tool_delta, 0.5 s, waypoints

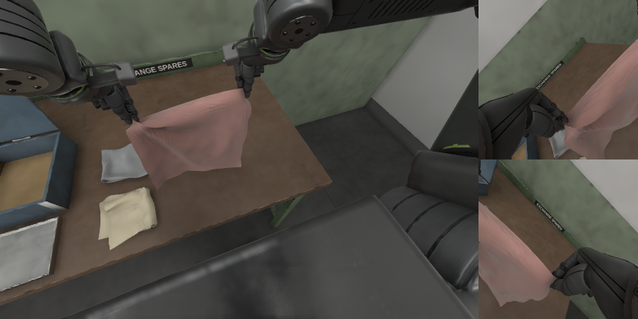R 14 253 328, 2 100 -4, -40 4 91, 0, tips 12 37 104, 20 39 104, 5 41 107, -9 36 47, -18 35 42. L -209 253 249, 1 100 -4, 27 -4 -96, 0, tips 10 -37 104, 20 -40 105, 5 -42 106, -9 -36 47, -18 -35 43. Base. Head -20 58. Camera 546, 0 85 53, 100 0 0

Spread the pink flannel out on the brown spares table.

R495495505501501503500t506535478i493485492m497481487r500500500l500500500 L502505505499500498501t507468480i493517490m498518488r500500500l500500500 B500500500
